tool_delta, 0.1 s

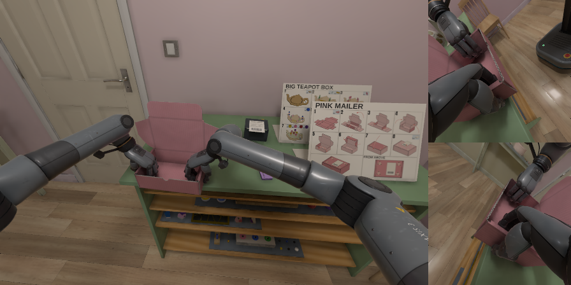R -57 495 471, 2 100 0, -98 1 18, 29, tips 16 25 123, 26 71 124, 6 71 124, -15 69 121. L -273 504 491, -15 99 2, -98 -16 10, 4, tips 13 -35 122, 24 -55 123, 6 -57 122, -13 -57 120. Base. Camera 1322, 0 57 82, 100 0 0

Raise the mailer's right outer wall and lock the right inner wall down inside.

R499500503500500500482t501509499i500497500m500498500r500499500 L499497508500500500496t506472488i499512495m500503499r500504498 B500500500
